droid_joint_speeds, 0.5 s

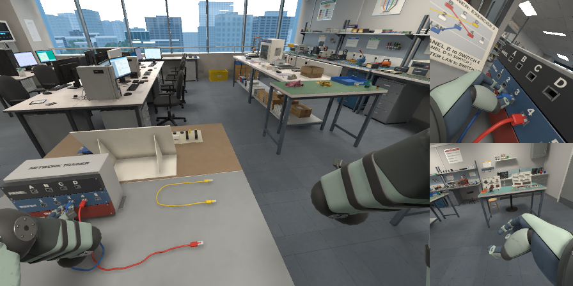R joints 157 8 -7 131 53 18 117, 451 -465 1126, 77 -31 -56, -38 -93 -1, 19, tips 13 17 104, 13 61 105, 5 36 62, -8 34 56. L joints 107 14 8 85 53 57 125, 654 409 999, 99 -1 -10, 0 -100 1, 1, tips 10 -30 103, 13 -50 105, 6 -38 53, -8 -37 47. Torso joints 760. Base. Camera 144 -15 1517, 84 -15 -52, -17 -99 0

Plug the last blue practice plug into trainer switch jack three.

[0.01, 0.00, 0.00, 0.01, 0.00, 0.00, 0.00, 0.76, 0.000, 0.000, 0.000, 0.000, 0.000, 0.000, 0.000, 0.000, 0.000, 0.000, 0.000, 0.000, 0.01, 0.24, 0.25, 0.02, -0.07, 0.17, -0.35, 1.00, 0.000, 0.000, 0.000, 0.000, 0.000, 0.000, 0.000, 0.000, 0.000, 0.000, 0.000, 0.000, -0.002, 0.000, 0.000, 0.002]
